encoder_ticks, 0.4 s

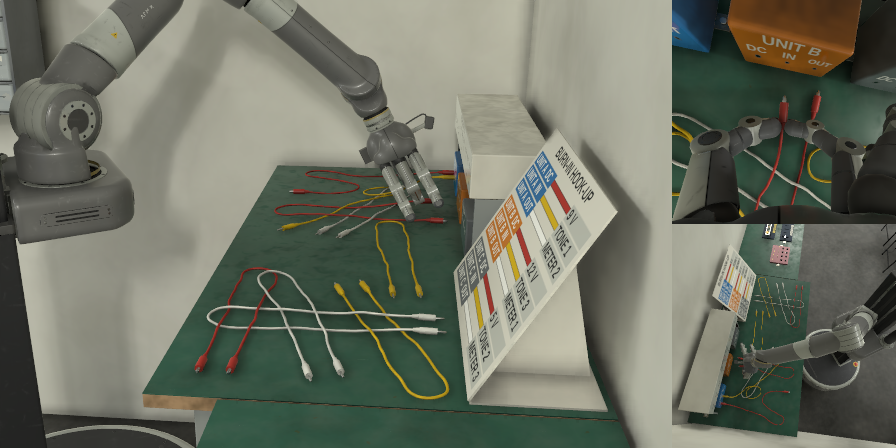R joints -25 47 -36 95 14 27 94, 748 -88 32, 37 -28 -89, -43 -90 10, 3, tips 0 -16 159, 30 126 155, 0 11 161, -30 126 156. Torso joints 677. Base. Camera -120 -1391 560, 43 83 -35, 89 -46 0
1767,2578,1639,3129,2205,2354,3112,3,0,-16,159,30,126,155,0,11,161,-30,126,156,677,0,0,2048

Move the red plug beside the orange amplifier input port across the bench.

1956,2472,1883,3223,2197,2220,2836,0,0,-7,153,30,126,155,0,-3,153,-30,126,156,677,0,0,2048
